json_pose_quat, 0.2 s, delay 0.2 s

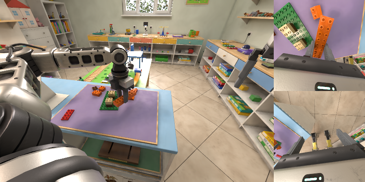R 462 -55 263, 0 0 -100, 0 -100 0, 110. L 361 361 81, 0 0 -100, -2 -100 0, 31. Base. Head 40 36. Camera 107 57 408, 62 52 -59, 65 -76 0
{"right": {"position": [0.462, -0.055, 0.263], "rotation": [0.000, -1.000, 0.000, 0.000], "gripper": 0.110}, "left": {"position": [0.361, 0.361, 0.081], "rotation": [0.001, -1.000, 0.008, 0.000], "gripper": 0.031}, "base": [0.000, 0.000, 0.000], "head": [0.703, 0.628]}

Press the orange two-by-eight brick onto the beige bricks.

{"left": {"position": [0.354, 0.447, 0.088], "rotation": [0.001, -0.954, -0.298, 0.001], "gripper": 0.000}, "head": [0.700, 0.628]}
